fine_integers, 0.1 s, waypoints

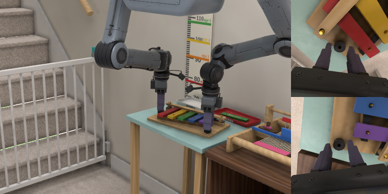R 241 24 48, 0 0 -100, 88 47 0, 38. L 251 300 53, 0 0 -100, -73 -68 0, 38. Base. Camera -933 -908 622, 64 71 -30, 74 -67 1
24096,2405,4792,-16091,-26932,-24,3776,25125,30009,5294,-28787,12530,59,3763,0,0,0

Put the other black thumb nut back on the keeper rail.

24058,2476,2833,-16071,-26933,-60,3776,25093,29943,2982,-28766,12567,29,3763,-24,-27,2
